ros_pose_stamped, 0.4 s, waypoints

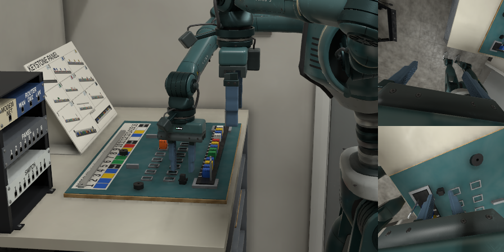R 444 -36 938, 0 0 -100, 99 -12 0, 35. L 292 297 1180, 0 0 -100, 0 -100 0, 110. Base. Camera 216 1381 1487, 14 -95 -30, -99 -14 -2
right_pose: {position: {x: 0.4438, y: -0.0362, z: 0.9384}, orientation: {x: 0.749, y: 0.662, z: 0.001, w: 0.000}}
right_gripper: {position: 0.0349}
left_pose: {position: {x: 0.2920, y: 0.2972, z: 1.1805}, orientation: {x: 1.000, y: 0.001, z: 0.000, w: 0.000}}
left_gripper: {position: 0.1100}
base: {forward: 0.0000, left: 0.0000, turn_left: 0.000}

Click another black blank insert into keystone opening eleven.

right_pose: {position: {x: 0.4404, y: -0.0369, z: 0.9167}, orientation: {x: 0.747, y: 0.665, z: -0.001, w: -0.003}}
left_pose: {position: {x: 0.2921, y: 0.2973, z: 1.1805}, orientation: {x: 1.000, y: 0.001, z: 0.000, w: 0.000}}
base: {forward: 0.0000, left: -0.0001, turn_left: 0.000}
